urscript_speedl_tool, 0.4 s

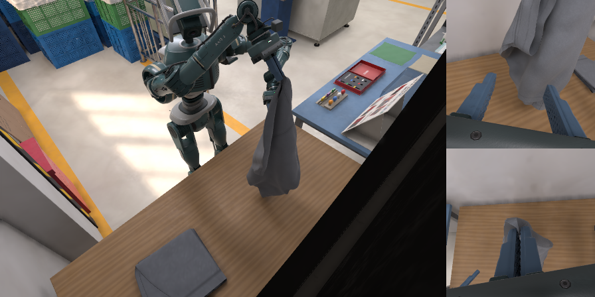R 155 475 693, 47 75 -46, -63 -8 -77, 3. L 213 794 855, 8 38 -92, -100 0 -9, 60. Base. Camera 1945, -4 76 65, 100 5 0

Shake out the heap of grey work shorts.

speedl(in_tool([0.000, 0.000, 0.000, 0.00, 0.00, 0.00]), a=5) # right
rq_move(252) # right
speedl(in_tool([0.040, -0.032, 0.090, -0.33, 0.16, 0.11]), a=5) # left
rq_move(129) # left
set_base([0.000, 0.000, 0.000])
